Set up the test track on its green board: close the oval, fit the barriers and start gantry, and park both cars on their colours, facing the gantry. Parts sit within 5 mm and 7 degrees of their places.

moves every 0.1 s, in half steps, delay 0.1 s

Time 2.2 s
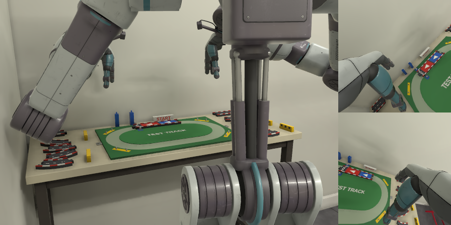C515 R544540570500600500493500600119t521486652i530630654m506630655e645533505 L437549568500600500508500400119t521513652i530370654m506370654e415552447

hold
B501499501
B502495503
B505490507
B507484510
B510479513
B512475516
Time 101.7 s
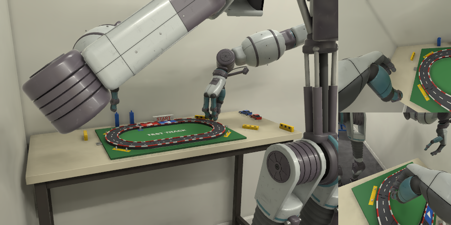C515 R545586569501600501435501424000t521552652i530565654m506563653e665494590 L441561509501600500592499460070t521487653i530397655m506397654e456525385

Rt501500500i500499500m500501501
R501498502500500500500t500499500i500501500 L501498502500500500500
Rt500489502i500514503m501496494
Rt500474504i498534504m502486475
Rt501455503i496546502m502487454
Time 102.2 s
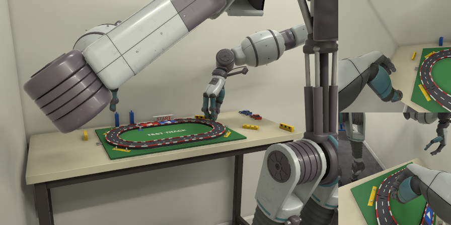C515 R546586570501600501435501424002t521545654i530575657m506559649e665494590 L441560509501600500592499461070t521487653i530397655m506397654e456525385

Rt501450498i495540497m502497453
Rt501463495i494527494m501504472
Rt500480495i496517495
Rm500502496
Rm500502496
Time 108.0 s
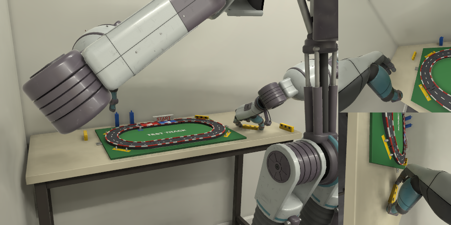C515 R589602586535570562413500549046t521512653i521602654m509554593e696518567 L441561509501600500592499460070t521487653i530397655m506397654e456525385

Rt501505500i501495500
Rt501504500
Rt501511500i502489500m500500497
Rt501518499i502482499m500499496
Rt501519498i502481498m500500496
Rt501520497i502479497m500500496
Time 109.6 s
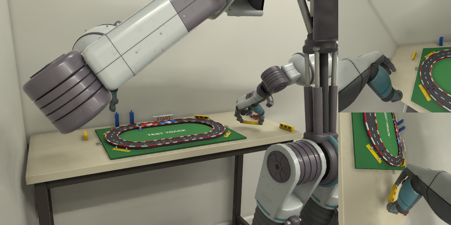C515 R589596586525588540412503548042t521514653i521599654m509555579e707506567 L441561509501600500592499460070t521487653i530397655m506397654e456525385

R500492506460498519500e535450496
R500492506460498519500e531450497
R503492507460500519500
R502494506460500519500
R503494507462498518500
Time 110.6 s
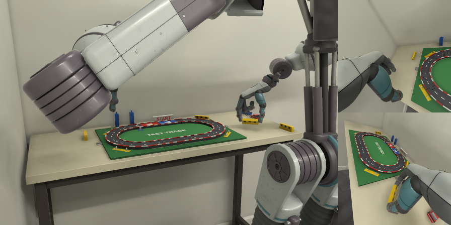C515 R589593586493597477410504543042t521514653i521598654m509555579e715486568 L441561509501600500592499460070t521487653i530397655m506397654e456525385

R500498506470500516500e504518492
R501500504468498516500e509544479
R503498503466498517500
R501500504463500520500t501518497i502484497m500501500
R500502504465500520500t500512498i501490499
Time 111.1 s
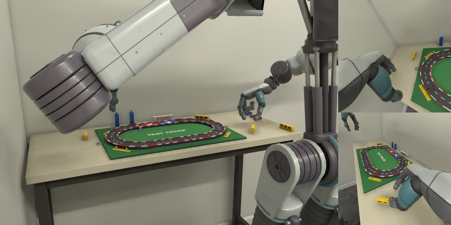C515 R588592586480585451409502541011t522535651i524578651m509555578e716494564 L441560509501600500592499460070t521487653i530397655m506397654e456525385

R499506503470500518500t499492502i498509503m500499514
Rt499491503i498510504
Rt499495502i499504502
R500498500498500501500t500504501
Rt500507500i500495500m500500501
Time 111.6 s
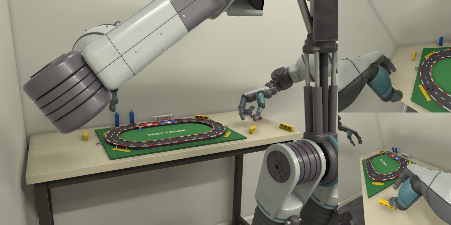C515 R588592586474576440409501541015t521533653i523581655m509554592e715501563 L441560509501600500592499460070t521487653i530397655m506397654e456525385

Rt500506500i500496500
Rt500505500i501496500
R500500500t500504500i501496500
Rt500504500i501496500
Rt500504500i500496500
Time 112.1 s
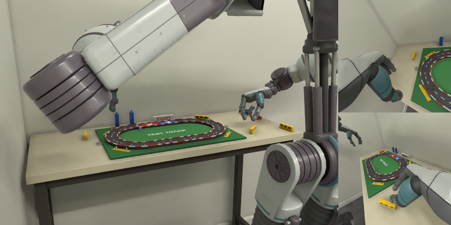C515 R588592586474575440409501541003t522541653i524575655m509554593e715501563 L441561509501600500592499460070t521487653i530397655m506397654e456525385

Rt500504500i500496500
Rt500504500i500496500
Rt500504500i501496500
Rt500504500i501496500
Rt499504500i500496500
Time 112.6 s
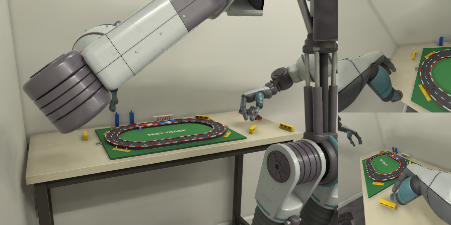C515 R588592586474575440409501541000t522547653i525569655m509554593e715501563 L441561509501600500592499460070t521487653i530397655m506397654e456525385

Rt499501500i500499501m500500501
Rt499487503i499516504m499501512
Rt500468504i501534504m498516540
Rt501452501i503547500m497550556
Rt501456496i505543495m498565544
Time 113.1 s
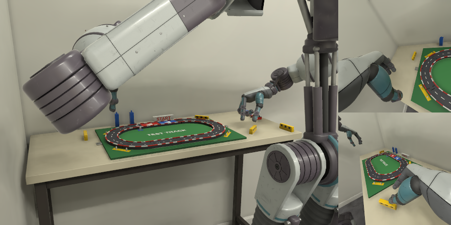C515 R588592586474575440409501541049t521518657i525602659m507572636e715501563 L441561509501600500592499460070t521487653i530397655m506397654e456525385

Rt500469495i505527495m499550518
Rt500484496i503513496m500523502
Rm500514499
hold
Rm500506500
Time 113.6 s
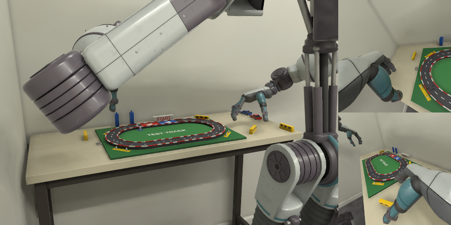C515 R588592586474575440409501541119t522487652i530625655m505628654e715501563 L441561509501600500592499460070t521487653i530397655m506397654e456525385

hold
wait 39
R500498500501498502500t500502501i500503499m500499500
R500484500506492504500t500509501i500500499m500496500
R500472500511484511500t500512501i500497499m500493500
R501474497518470519500t500513500i500494499m500490500
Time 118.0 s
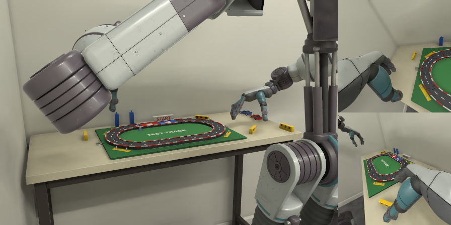C515 R588589586474577441407496536108t522495653i530622656m505626654e716501562 L441561509501600500592499460070t521487653i530397655m506397654e456525385

R502484493525458527500t500511500i500494498m500489500
R501492491528448530500t500510500i500493499m500489500
R501494491531444531500t500510500i500492500m500490500e474526510
R501494491530440529500t500511500i500491500m500490500e466522517
R502494493530438529500t500511500i500490500m500490500e461518521
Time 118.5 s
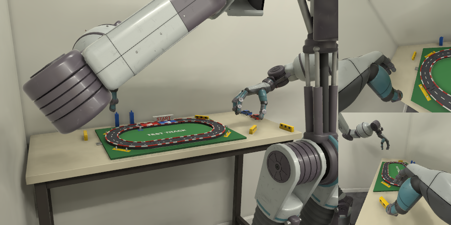C515 R589587584478585451406469489076t522512653i530609655m506609654e711507563 L441561509501600500592499460070t521487653i530397655m506397654e456525385

R499494492529436527500t500511500i500490500m500489500
R501494491528436524500t500509500i500489500m500489500
R500496489527434522500t500508500i500489500m500489500e452506531
R500494489527434520500t500508500i500489500m500489500e451500533
R499494492526432518500t500508500i500489500m500489500e451498533
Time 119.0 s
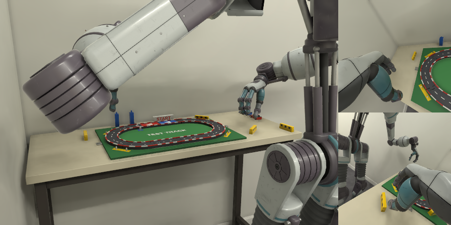C515 R589586582483591463437461433044t522527653i530591654m506591654e701510569 L441561509501600500592499461070t521487653i530397655m506397654e456525385

R501494491527432515500t500499500i500499500m500499500e450496532
R501496491526430514500t500506499i500495499m500498499e448492532
R501494491526430512500t499500500i500497500m500497500e450488532
R500496489523430511500t500503500e450488532
R500496489524430506500t500503500m500499500e451486529
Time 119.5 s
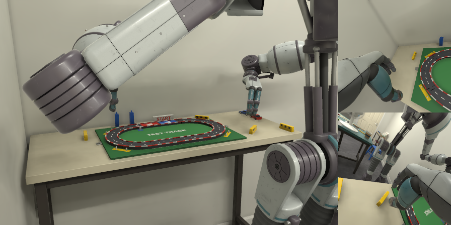C515 R590585580488596476492475404033t521531653i530584654m506584654e690508576 L441561509501600499592499461070t521487653i530397655m506397654e456525385

R502494493523430504500t501512498i500493499m500497499e451484529
R501494491523428504500t500501500i500499500m500499500
R502498489522428502500t500497501
R498494490522428500500
R499496492520428497500e450462532
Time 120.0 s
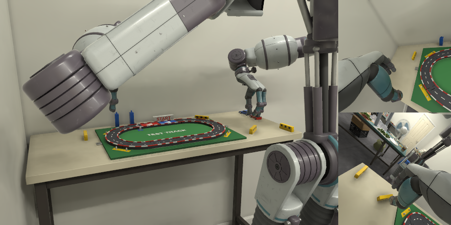C515 R590584579494599489552494415029t522534653i530582654m506583654e679505582 L441561509501600500592499460070t521487653i530397655m506397654e456525385

R499502492520430497500i500501500e446446537
R502516493518438496500e445440536
R501534491513448495500e450464525
R503540497507468495500e464490511
R502538499
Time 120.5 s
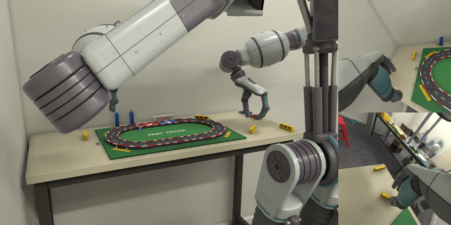C515 R591589577500600500586500449030t522533653i530583654m506583654e667495589 L441561509501600499592499461070t521487653i530397655m506397654e456525385

R501522502502498499500
hold
hold
hold
hold
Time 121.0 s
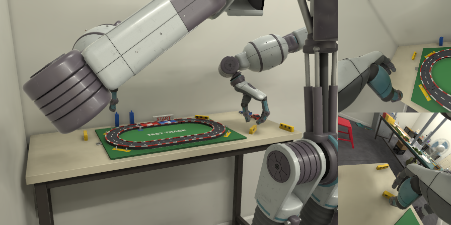C515 R591592578500600501586500450030t522533653i530583654m506583654e667497588 L441561509501600500592499460070t521487653i530397655m506397654e456525385

hold
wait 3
R499502498
hold
hold
hold
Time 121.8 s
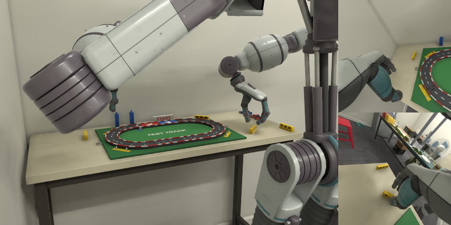C515 R591592577500600501586500450030t522533653i530583654m506583654e666497588 L441561509501600500592499460070t521487653i530397655m506397654e456525385

R499514498 L491496493500510500500
R500528496 L483494483500524500500
R500536496498500501500 L471494468500540500500
R499530498t500503500i500499500m500499500 L462494456502552499500
R500518500t500506500i500496500m500495500 L454494447503562501500e544450411
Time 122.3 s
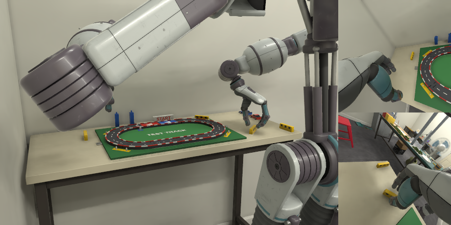C515 R591598577500600500586500450030t522533653i530583654m506583654e665500587 L437560505501600499582499443070t521487653i530397655m506397654e460519373

R500508500i500496500 L451496444503566501500
R500502500t500505500i500495500m500495500 L453502449503564501500
Rt500505500i500495500m500495500 L458514456502554499500
Rt500505500i500495500m500495500 L470522471500536500500
Rt500505500i500495500m500495500 L484524485500520500500
